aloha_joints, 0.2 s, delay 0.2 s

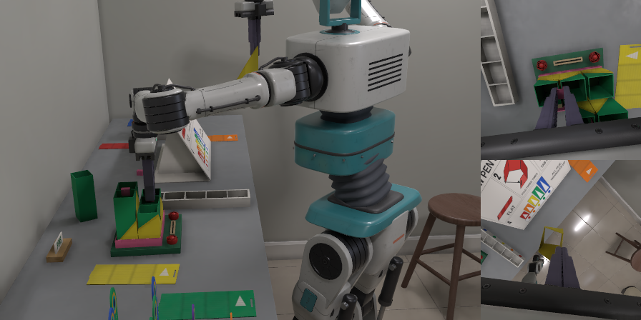R joints 125 27 -109 68 -60 101 51, 525 -199 400, 0 0 -100, -23 -97 0, 0. L joints 78 78 -88 112 -96 82 -100, 392 392 113, 1 0 -100, -72 70 0, 13. Torso joints 389. Base. Camera -750 1294 719, 63 -70 -34, -75 -67 -2
[1.366, 1.361, -1.542, 1.946, -1.682, 1.423, -1.748, 0.10, 2.190, 0.479, -1.896, 1.189, -1.055, 1.760, 0.896, 0.00, 0.389, 0.000, 0.000, 0.000]

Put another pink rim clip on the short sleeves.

[1.373, 1.363, -1.536, 1.949, -1.676, 1.434, -1.748, 0.19, 2.190, 0.480, -1.896, 1.189, -1.055, 1.760, 0.896, 0.00, 0.389, 0.000, 0.000, 0.000]
